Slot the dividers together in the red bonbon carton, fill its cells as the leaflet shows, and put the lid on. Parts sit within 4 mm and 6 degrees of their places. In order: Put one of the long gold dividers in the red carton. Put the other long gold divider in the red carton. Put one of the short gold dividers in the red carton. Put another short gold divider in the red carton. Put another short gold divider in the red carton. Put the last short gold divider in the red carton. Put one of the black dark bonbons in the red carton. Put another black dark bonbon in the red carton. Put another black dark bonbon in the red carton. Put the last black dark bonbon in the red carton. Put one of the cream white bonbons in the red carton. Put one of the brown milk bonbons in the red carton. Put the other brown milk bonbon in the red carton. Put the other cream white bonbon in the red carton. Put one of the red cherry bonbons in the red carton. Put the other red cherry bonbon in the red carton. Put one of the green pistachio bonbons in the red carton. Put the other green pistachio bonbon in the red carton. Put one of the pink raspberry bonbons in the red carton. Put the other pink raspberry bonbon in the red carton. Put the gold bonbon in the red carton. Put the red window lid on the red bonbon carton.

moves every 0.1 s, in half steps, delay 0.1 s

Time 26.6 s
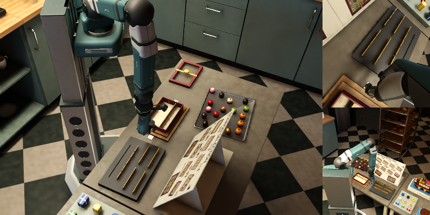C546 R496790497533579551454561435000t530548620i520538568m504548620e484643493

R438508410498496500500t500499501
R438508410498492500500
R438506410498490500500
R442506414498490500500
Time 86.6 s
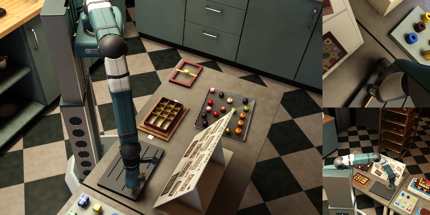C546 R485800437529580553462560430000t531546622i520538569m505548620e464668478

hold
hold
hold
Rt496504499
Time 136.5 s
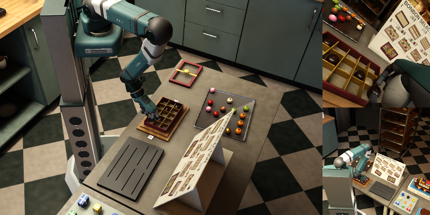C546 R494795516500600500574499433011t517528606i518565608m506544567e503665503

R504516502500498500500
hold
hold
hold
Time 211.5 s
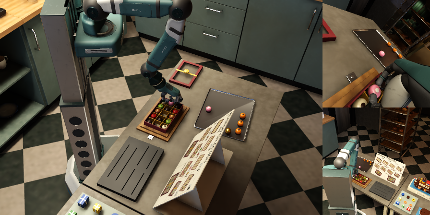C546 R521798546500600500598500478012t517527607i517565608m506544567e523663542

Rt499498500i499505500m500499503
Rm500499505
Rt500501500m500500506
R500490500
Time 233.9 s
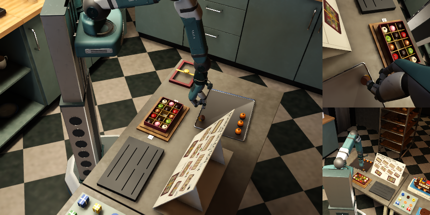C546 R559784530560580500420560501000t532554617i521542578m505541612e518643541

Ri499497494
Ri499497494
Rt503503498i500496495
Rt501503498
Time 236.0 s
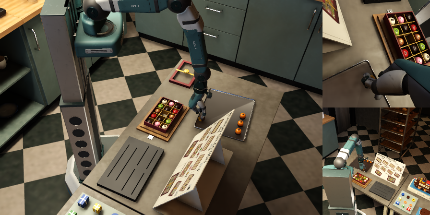C546 R560797529560580500420560501000t549558610i520538569m505541612e522656541

R498524496
R498514498
Rt500499500
hold
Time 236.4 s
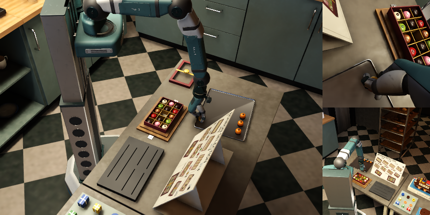C546 R560803529560580500420560501000t549557610i520538569m505541612e522661540

hold
Rt497500501
Rt496500501
hold
Rt496500501
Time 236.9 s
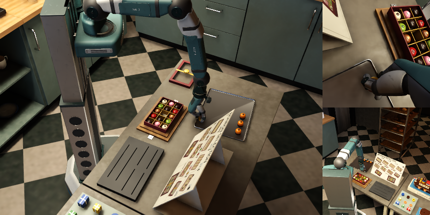C546 R560803529560580500420560501000t547556611i520538569m505541612e522661540

Rt496500501
hold
Rt497500501
Rt497499501m500501500
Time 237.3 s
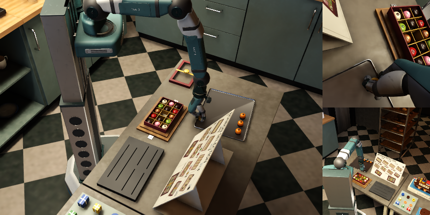C546 R560803529560580500420560501000t544556612i520538569m505541612e522661540

hold
Rt497498502
Rt497499501
hold
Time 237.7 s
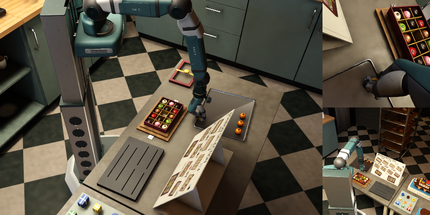C546 R560803529560580500420560501000t542555613i520538569m505542612e522661540

R502500500
R506502499
R510504499
R512504499
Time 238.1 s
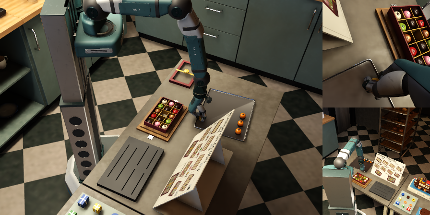C546 R561803529560580500420560501000t542554613i520538569m505542612e522662540

R514504501
R512504501500498500500
R512502499
R512498499
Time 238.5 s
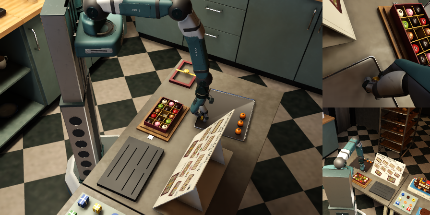C546 R563804529560580500420560500000t541554614i520538569m505542612e523663540

R512496499t498501500
R514496499t498502500
R514496501
R512500501
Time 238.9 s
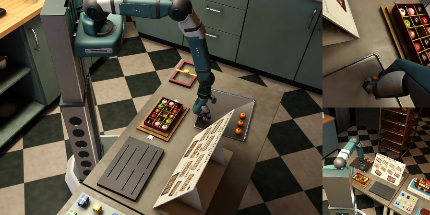C546 R566804528560580500420560500000t540554614i520538569m505542612e523664541

R514502499500498500500t498501500
R514502499
R512502499
hold
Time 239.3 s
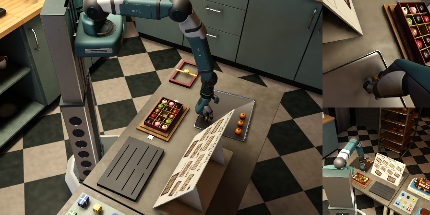C546 R569804529560580501420560499000t539554614i520538568m505542612e523665541

R502502500
hold
hold
Rt500501500
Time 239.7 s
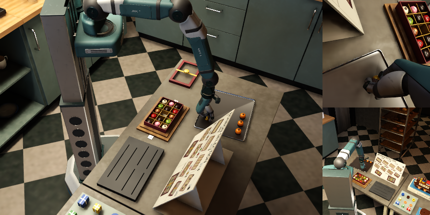C546 R570804529560580501420560499000t539554614i520538568m505542612e523666541

hold
hold
hold
Rt500499500
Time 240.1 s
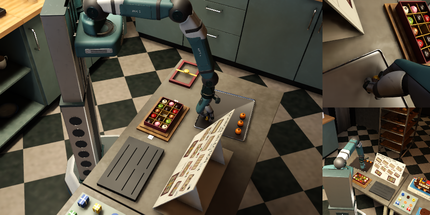C546 R570804529560580501420560499000t540554614i520538568m505542612e523666541

hold
hold
hold
Rt500502499
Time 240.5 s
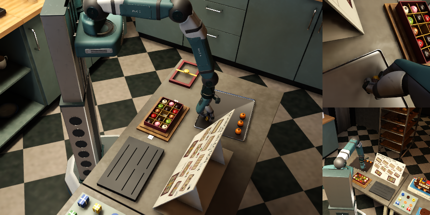C546 R570804529560580501420560499000t540553614i520538569m505542612e523666541

hold
Rt500503499
hold
hold
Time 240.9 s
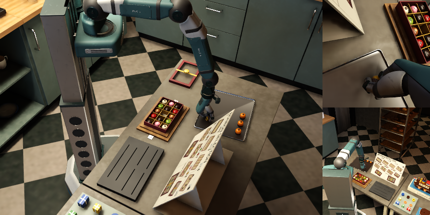C546 R570804529560580501420560499000t540554614i520538569m505542612e523666541

Rt501498501
hold
hold
hold
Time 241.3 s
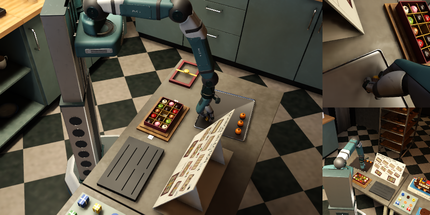C546 R570804529560580501420560499000t541553614i520538568m505542612e523666541

Rt500499500
hold
hold
hold
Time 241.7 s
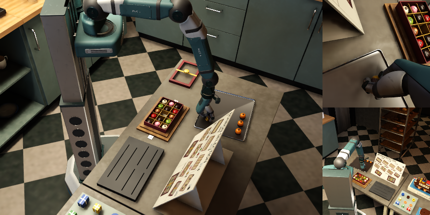C546 R570804529560580501420560499000t542552615i520538569m505542612e523666541

hold
hold
R500498500t505505496
hold
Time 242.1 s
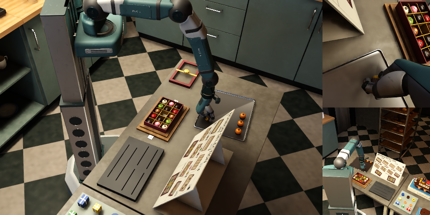C546 R570804529560580501420560499000t542552615i520538569m505542612e523666541

R500498500t505505496
Rt504502498
Rt503501498
hold
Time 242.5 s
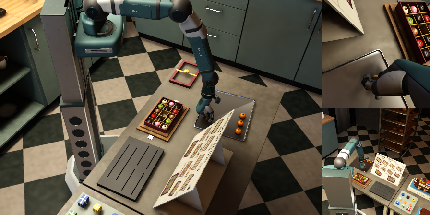C546 R570804529560580501420560499000t547557611i520538569m505542612e523665541

Rt500498501
R496500502t500498501
R492498503
R490498503
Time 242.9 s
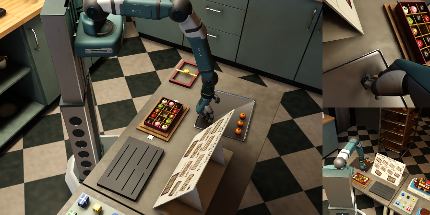C546 R569804529560580501420560499000t549555610i520538568m505542612e523665541

R490500501
hold
hold
hold
Rt496499502
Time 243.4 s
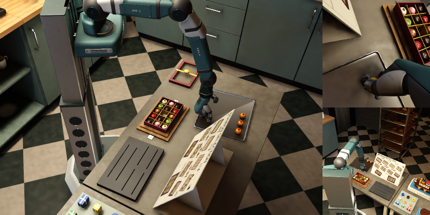C546 R568804529560580501420560499000t549555610i520538568m505542612e523664541

hold
Rt496499502
Rt496499501
Rt496499501
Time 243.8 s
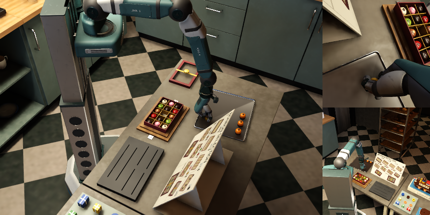C546 R568804529560580501420560499000t545554612i520538569m505542612e523664541

Rt496498502
Rt496497502
hold
hold
